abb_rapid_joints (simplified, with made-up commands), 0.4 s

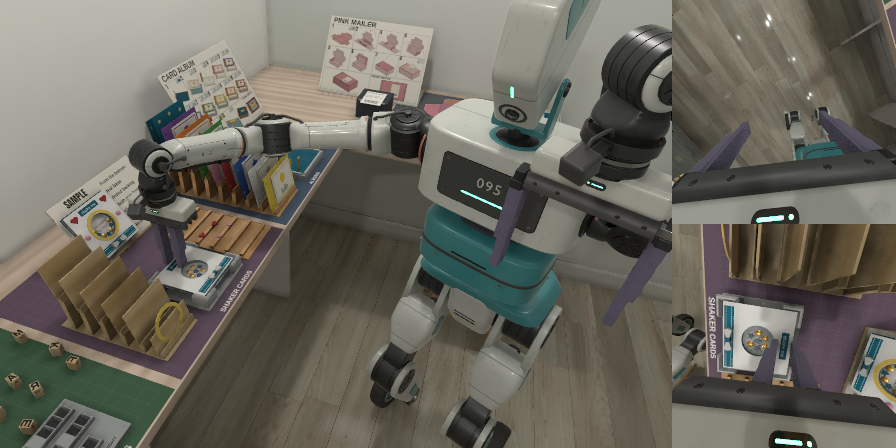R joints 75 57 -59 61 -106 102 -23, 525 -510 894, 0 0 -100, 39 -92 0, 23. L joints 156 27 -125 80 -36 104 -139, 399 187 1218, 0 0 -100, 0 -100 0, 128. Torso joints 310. Base. Camera 874 231 1603, -61 -49 -62, -65 75 4
T_ROB_R: MoveAbsJ [75.1,57.0,-59.3,61.1,-106.1,101.7,-22.8], v10, fine, tool0;
T_ROB_R: g_MoveTo 23.3;
T_ROB_L: MoveAbsJ [156.0,27.1,-125.1,80.2,-36.1,104.0,-138.6], v10, fine, tool0;
T_ROB_L: g_MoveTo 128.0;
Set_torso [309.8];
Set_base [0.0,0.0,0.0];

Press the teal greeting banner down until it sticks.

T_ROB_R: MoveAbsJ [76.5,56.3,-59.4,58.4,-106.8,102.1,-24.7], v30, fine, tool0;
T_ROB_R: g_MoveTo 20.3;
T_ROB_L: MoveAbsJ [155.9,27.0,-125.1,80.2,-36.1,104.0,-138.6], v10, fine, tool0;
